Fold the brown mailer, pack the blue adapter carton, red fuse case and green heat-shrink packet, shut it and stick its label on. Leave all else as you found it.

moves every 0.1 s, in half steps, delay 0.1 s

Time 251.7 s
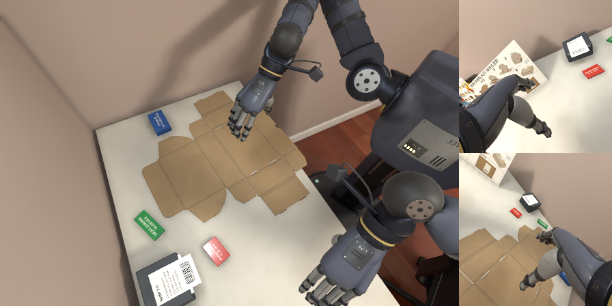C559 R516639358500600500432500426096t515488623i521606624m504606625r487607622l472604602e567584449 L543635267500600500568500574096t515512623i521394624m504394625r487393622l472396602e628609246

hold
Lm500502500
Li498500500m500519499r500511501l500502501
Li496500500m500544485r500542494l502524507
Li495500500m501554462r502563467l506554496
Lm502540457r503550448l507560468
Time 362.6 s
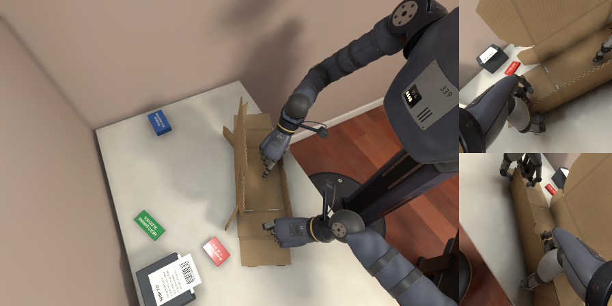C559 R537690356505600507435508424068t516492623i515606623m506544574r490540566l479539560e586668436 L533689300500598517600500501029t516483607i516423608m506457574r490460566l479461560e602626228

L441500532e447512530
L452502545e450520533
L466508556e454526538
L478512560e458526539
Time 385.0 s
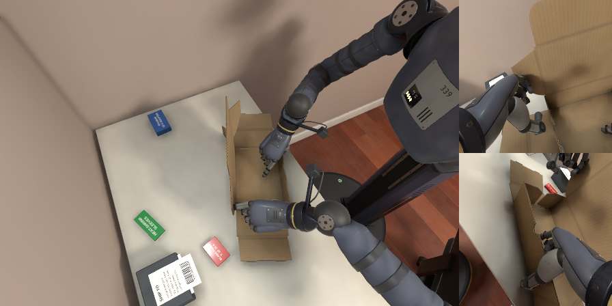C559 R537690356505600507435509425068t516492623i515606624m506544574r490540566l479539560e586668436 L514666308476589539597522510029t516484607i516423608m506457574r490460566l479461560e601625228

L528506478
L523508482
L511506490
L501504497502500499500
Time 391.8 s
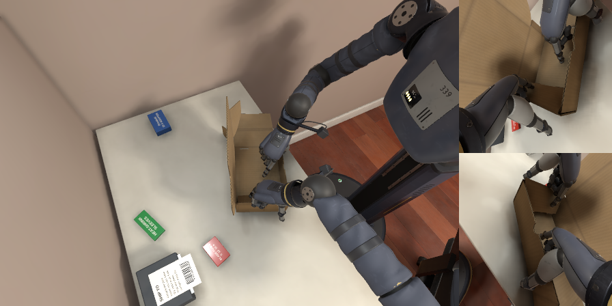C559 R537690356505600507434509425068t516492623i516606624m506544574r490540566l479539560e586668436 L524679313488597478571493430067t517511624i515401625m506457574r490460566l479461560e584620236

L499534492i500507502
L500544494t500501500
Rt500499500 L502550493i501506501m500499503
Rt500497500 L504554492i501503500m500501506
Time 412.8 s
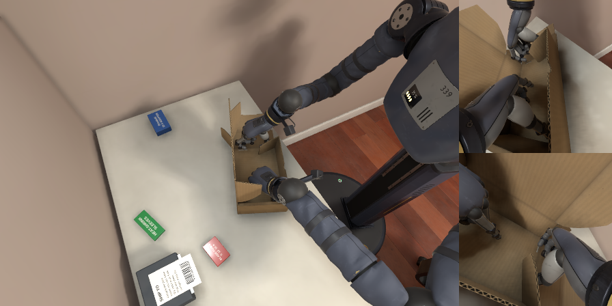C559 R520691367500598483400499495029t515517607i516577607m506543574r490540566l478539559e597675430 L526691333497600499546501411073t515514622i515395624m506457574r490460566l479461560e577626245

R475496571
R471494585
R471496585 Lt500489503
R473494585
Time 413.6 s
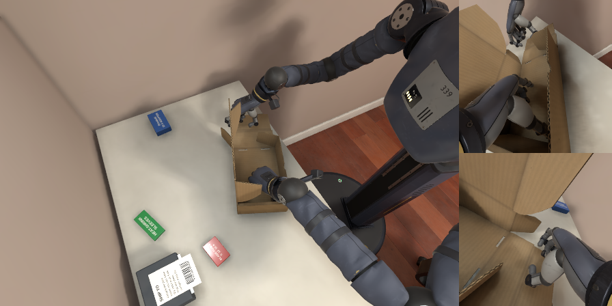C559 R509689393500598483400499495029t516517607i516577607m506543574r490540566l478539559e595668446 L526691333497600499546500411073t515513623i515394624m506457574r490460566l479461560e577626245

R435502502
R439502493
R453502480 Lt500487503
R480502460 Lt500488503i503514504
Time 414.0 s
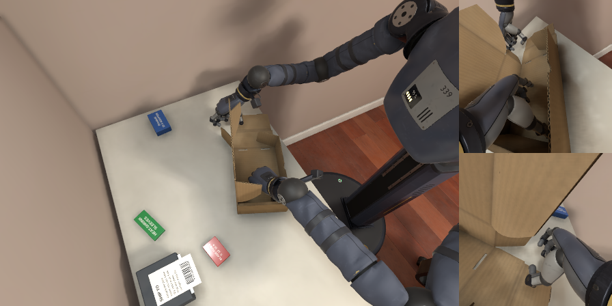C559 R494689393500598483400499495029t516517607i516577607m506543574r490540566l478539559e584665441 L526691333497600499546500411073t515513623i515394624m506457574r490460566l479461560e577626245

R512502460 Lt500489503
R541502478 Lt500490503
R558504496 Lt499491502
R564504502
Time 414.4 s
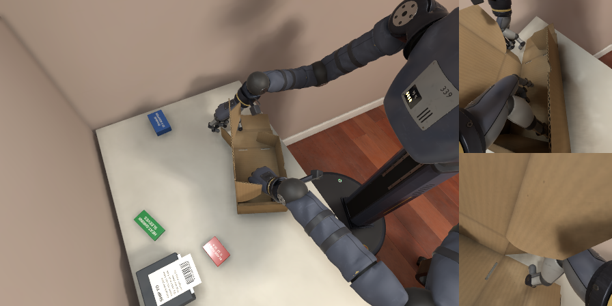C559 R499689387500599483400499496029t516517607i516578607m506543574r490540566l478539559e588668440 L526691332498600499546500411073t515513623i516394624m506457574r490460566l479461560e577626245

R562504496499500498500
R559504489 Lt499492502
R554506474 Li502514503
R546512460i500498500 Lt499492501
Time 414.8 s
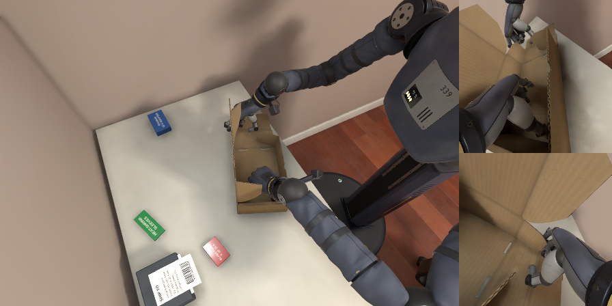C559 R513689386500598482400499496029t516517607i516579607m506543574r490540566l478539559e597671442 L526691333497600499547501412073t515514622i516395624m506457574r490460566l479461560e577626245

R531518448502498499500 Lt499493501
R518520441508500497500
R510516436510500499500 Lt499494501
R503512432513498500500
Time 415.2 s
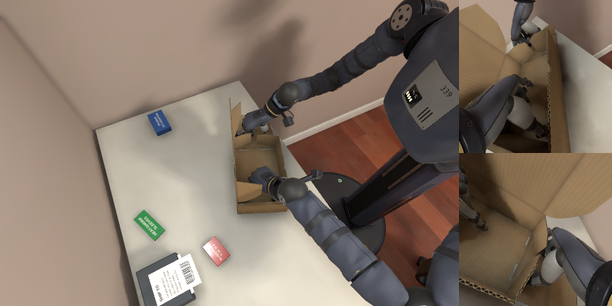C559 R520692375500599486400499496029t516517607i516577607m506543574r490540566l478539559e598674434 L526691333497600499547500411073t515514622i515394623m506457574r490460566l479461560e577626245

R500510430513498500500e470502447
R499506429510500499500e467498450
R505504444508500499500e470494468 Li502514504
R515502468e483494493
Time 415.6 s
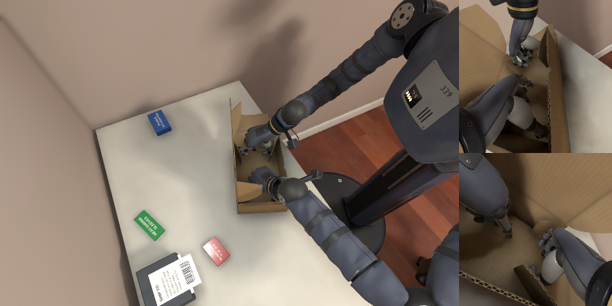C559 R521693361500600493400499496028t516517607i516576607m506543574r490540566l478539559e592674424 L526691333497600499546500411073t515513622i515395623m506457574r490460566l479461560e577626245

R504502488i500500501e489494504
R476502497
R464502499i500501500
R477502499t500499500
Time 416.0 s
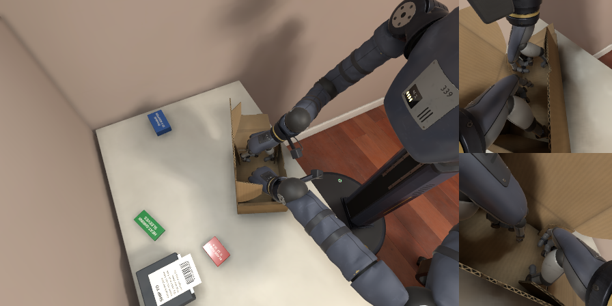C559 R520693359499600495400499496028t516517607i516576608m506543574r490540566l478539559e589673424 L526691333497600499546500411073t515513622i515395624m506457574r490460566l479461560e577626245

hold
Lt500495501
Ri500503500
R494502508
R499498540497502497500i500504500
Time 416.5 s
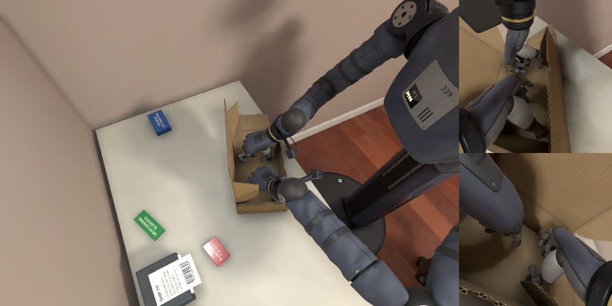C559 R519693359499600495400499496028t516516607i516576608m506543574r490540566l478539559e589673424 L526691333497600499547500411072t515513622i515394624m506457574r490460566l479461560e577626245

R503494573i499503500
R504492587497504497500
R500490589501508496500 L504528494
R497490587504514492500i500499500
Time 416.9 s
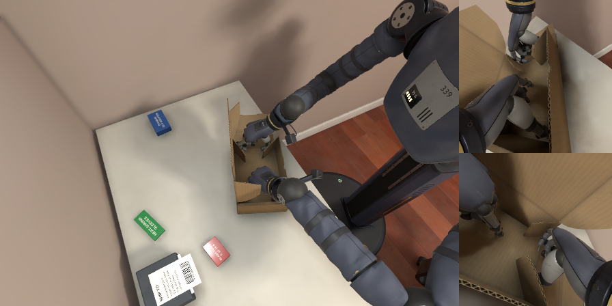C559 R520691374500600493400500498030t516516607i516579608m506543574r490540566l478539559e594672437 L526691333497600499546500411073t515513622i515395624m506457574r490460566l479461560e577626245

R495492586505518490500
R496494583506522487500e502486537
R497496581506526487500i500499500e500486532
R499500578504528488500
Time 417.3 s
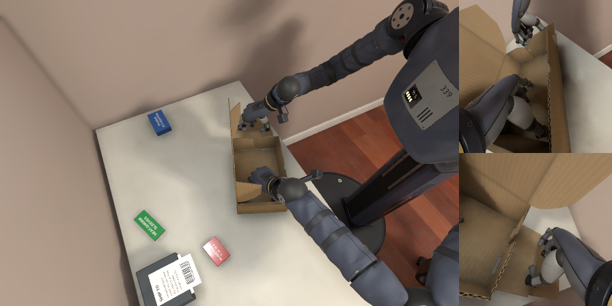C559 R521689393507600496401507513030t516516607i516578608m506543574r490540566l478539559e595669445 L526691333498600499546500411072t515513622i515395624m506457574r490460566l479461560e577626245

R499506574502528487500
R500510570499528485500
R502512558497526486500 Lt500495501
R501508534499514492500
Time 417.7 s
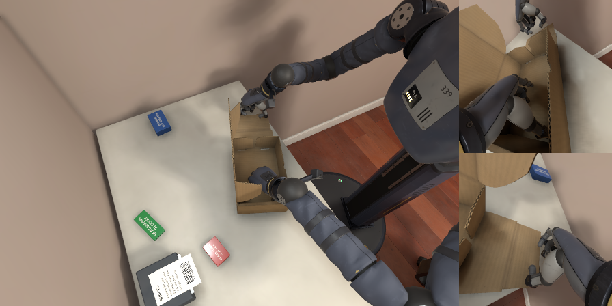C559 R522690409515599493407517534029t516516607i516577608m506543574r490540566l478539559e597668449 L526691333498600499546500411073t515513622i515395624m506457574r490460566l479461560e577626245

R497504509501504497500
hold
hold
hold
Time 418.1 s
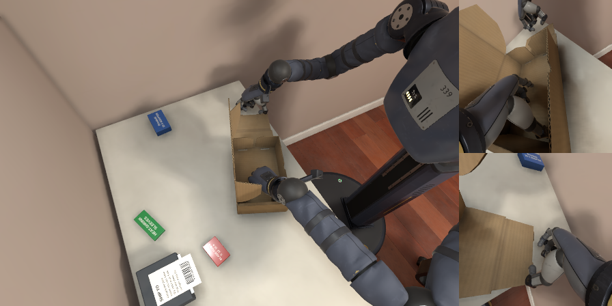C559 R522690411517598493409519538029t516516607i516577608m506543574r490540566l478539559e597668449 L526691333498600499546500411072t515513622i515395624m506457574r490460566l479461560e577626245

hold
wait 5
R497510499
R497518499
R497520499
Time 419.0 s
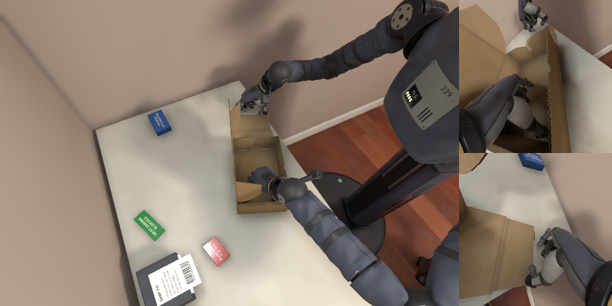C559 R522692411517598493409519538029t516516607i516577608m506543574r490540566l478539559e598668449 L526691333498600499546500411072t515513622i515395624m506457574r490460566l479461560e577626245

R495520497
R496514493
R499506490
R499504485 L504528501
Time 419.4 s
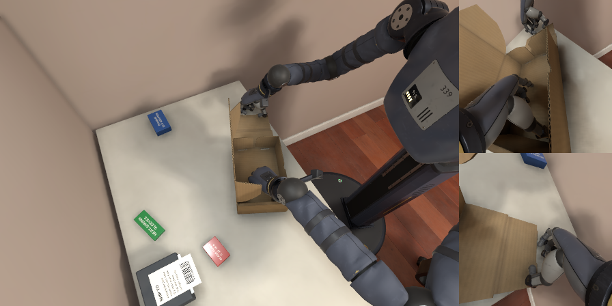C559 R522694410517598493409518538029t516516607i516577607m506543574r490540566l478539559e599669448 L526691333497600499546500411072t515513622i515395624m506457574r490460566l479461560e577626245

R497502486 L504528505
R496496489 L503528503
R496488489 L504530499t501496501
R496480487
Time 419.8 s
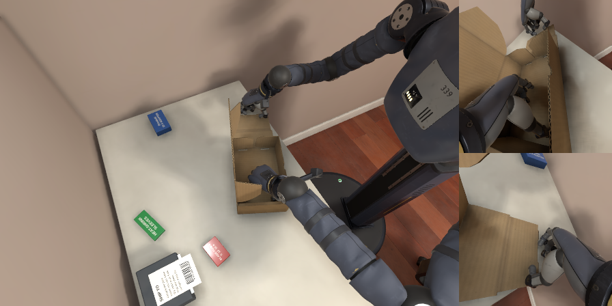C559 R523693409517598493410518539031t516516607i515580608m506543574r490540566l478539559e598669448 L526691334497600500546501411069t514512622i514400625m506457574r490460566l479461560e577626245

R494474483i501497499 Li504509502
R494468477494498500500i501496499
R497466472487496498500i501495498 Lt501496501
R498466467480496498500i501494498 Lt501496501
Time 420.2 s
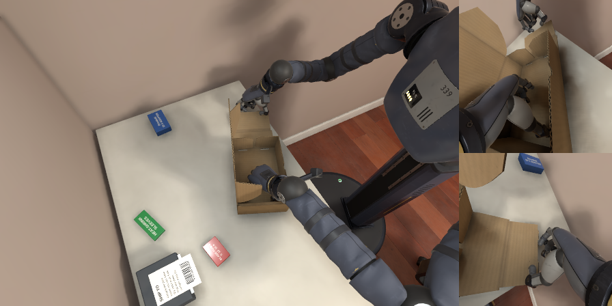C559 R523686407517598489410520539031t516516607i515581608m506543574r490540566l478539559e595668446 L525691334497600500547502412068t515512622i514401625m506457574r490460566l479461560e577626245

R498468461476496497500i501493498 Li505508502
R498474456474494498500i501493499
R499482458476494497500i501493501
R501490464482496496500 L506532494t501497500
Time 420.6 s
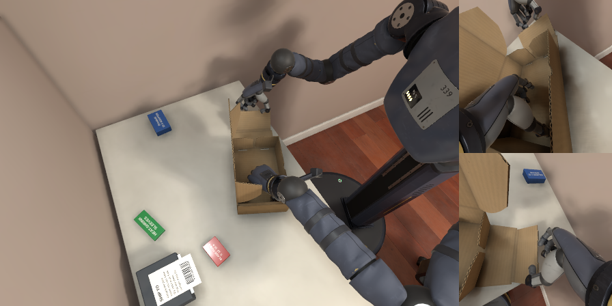C559 R522678400516595472409525534029t516516607i517576605m506543574r490540566l478539559e593669442 L525691334497600500547501412067t515511623i515400625m506457574r490460566l479461560e576626245

R503496476488498496500i500497503 L508532491
R501492515491498497500 L507532489
R499488547491498497500i500500503 L508532487t501497501
R495490542i500503501
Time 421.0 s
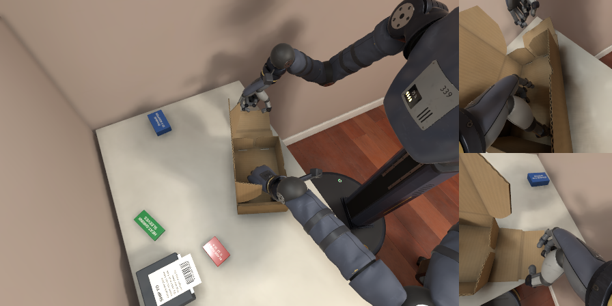C559 R523675402518592465409529531027t516516607i517573608m506543574r490540566l478539559e594669444 L525691333497600499547501412067t517509622i516398625m506457574r490460566l479461560e576626245

R497496516i500504500
Lt500498501
Lt499498501
hold
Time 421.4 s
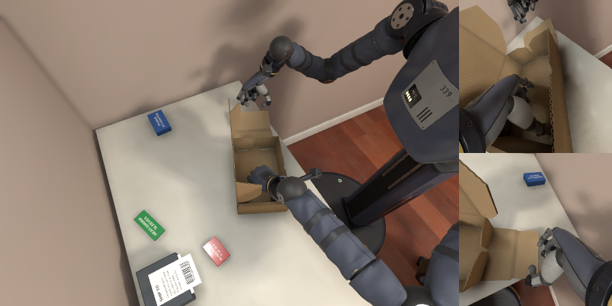C559 R523674405518592465410530531029t516516607i517577608m506543574r490540566l478539559e595669445 L525691333498600499547500412066t517509623i516398625m506457574r490460566l479461560e576626245

Lt499499500
hold
R495502497
Lt498499500
hold
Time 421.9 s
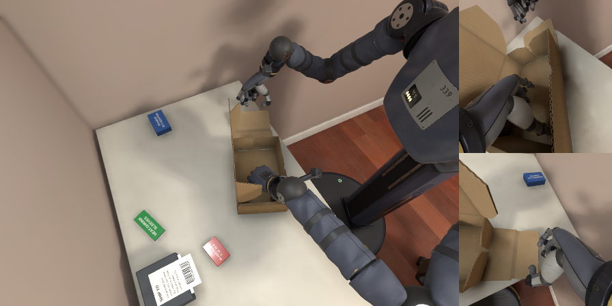C559 R522674405518592465410530531029t516516607i517577608m506543574r490540566l478539559e594669445 L525691333498600499547500412066t516509623i516398625m506457574r490460566l479461560e576626245

Li503511503
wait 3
Lt498499500i502511503
hold
hold
Lt498499500
Li503510502
hold
hold
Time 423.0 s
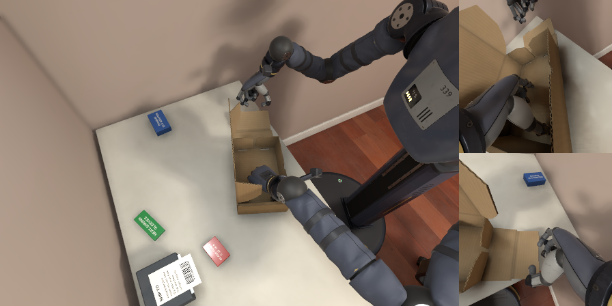C559 R522674404518592465410530531029t516516607i517577608m506543574r490540566l478539559e594669445 L526691333498600499547500412066t516508623i515398625m506457574r490460566l479461560e576626245

hold
Li503511503
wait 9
R493508517491488499500t499496504i499505505
R489514535485478499500t499492512i498512516
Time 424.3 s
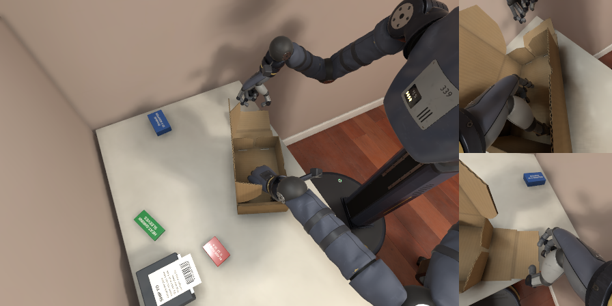C559 R522675406520591463409531526031t516515608i516579610m506543574r490540566l478539559e595669446 L526691333498600499547500412066t516508623i515397625m506457574r490460566l479461560e576626245

R487516544484476501500t499484516i499520516e523490537
R489516544482476502500t501478511i500521507
R489516542482476502500t500482504i501513500
R487516538482476502500t501489500
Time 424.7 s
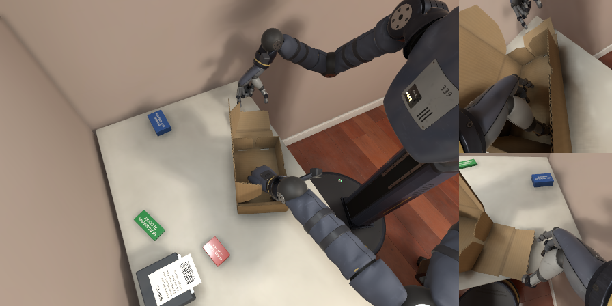C559 R521678415527585455405532505066t516492624i515604624m506543574r490540566l478539559e599667452 L526691333498600499547500412066t516508623i515398625m506457574r490460566l479461560e576626245

R487520523482482504500t499495500i500502500 Lt498499500
R488528508481486506500
R490532501479488507500
R491532499479488507500
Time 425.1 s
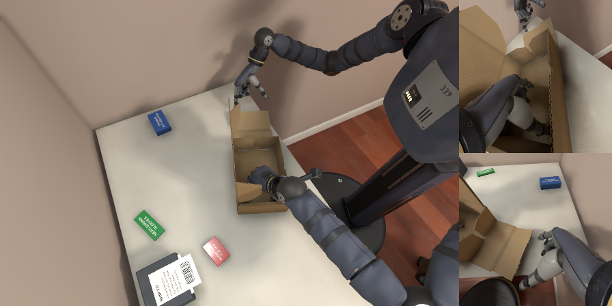C559 R519683418529579447405527488072t515488623i515606624m506543574r490540566l478539559e602667453 L526691333498600499547500412066t516508623i515398625m506457574r490460566l479461560e576626245

R489532497479488507500
R488530496479488507500
R492518484
R496506468496498501500
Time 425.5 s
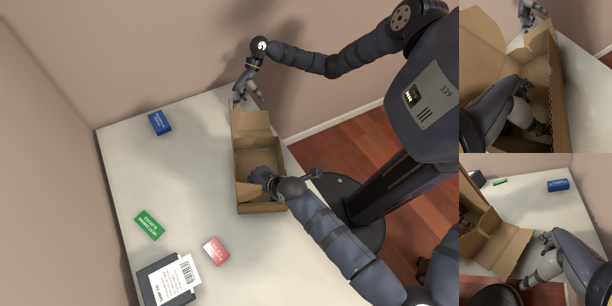C559 R517688417530573439405520477072t515488623i515606624m506543574r490540566l478539559e602669450 L526691333498600499547500412066t516509623i515398625m506457574r490460566l479461560e577626245

R498502461
R496500461
R499488452506502500500
R501476441511504503500
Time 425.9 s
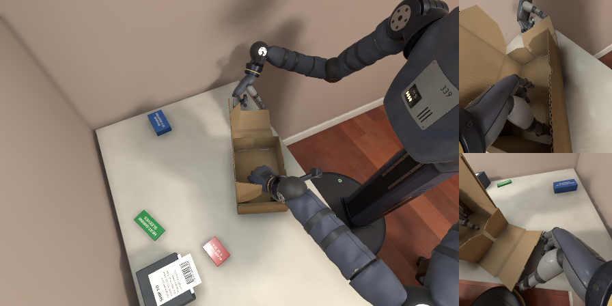C559 R518687408530574439405520478072t515488623i515606624m506543574r490540566l478539559e602671447 L526691333498600499547500412066t516509623i515398625m506457574r490460566l479461560e577626245

R502468436518506509500
R504464435521508514500
R506462443523510518500i501500500e501510477
R508464449523510520500
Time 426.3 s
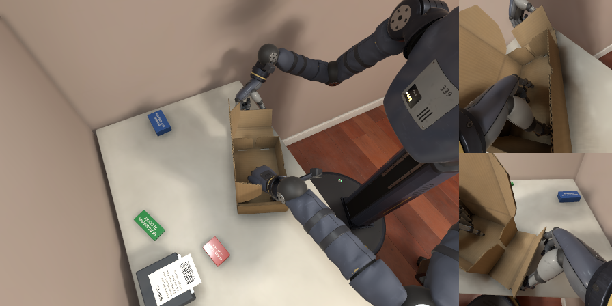C559 R519679396518585450402513487072t515488623i513606623m506543574r490540566l478539559e602672443 L526691333498600499547500412066t516509623i515398625m506457574r490460566l479461560e577626245

R507466451522510522500
R508466453522508522500i504499501
R503468453521498520500
R499470452523488520500
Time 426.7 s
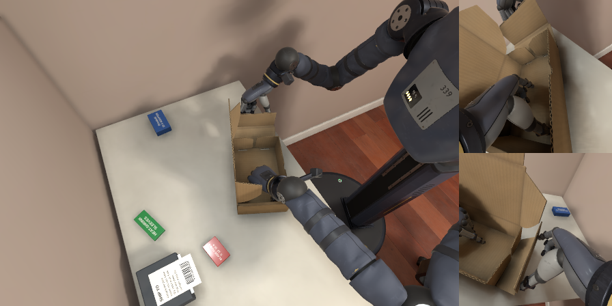C559 R520671387500593465400498493073t515487623i515607623m506543574r490540566l478539559e600673439 L526691333498600499547500412066t516509623i515398625m506457574r490460566l479461560e576626245

R498474450523480518500
R500476449520474516500
R503482453513472515500i503500500
R503490457511468515500
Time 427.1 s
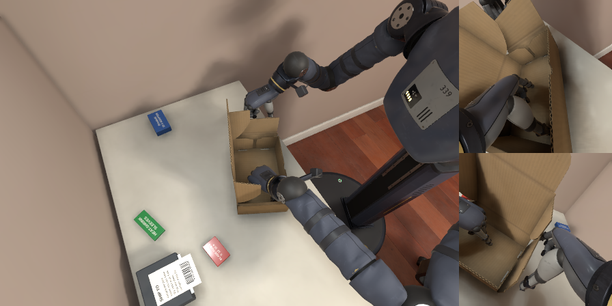C559 R520666378493597477403488479072t515487623i514605624m506543574r490540566l478539559e594672437 L526691333498600499547500412066t516509623i515398625m506457574r490460566l479461560e577626245

R504498467509466516500
R504504469505464515500
R506506466503462514500i508502500 L506532494
R507510464505460515500i509501501 Lt499499500
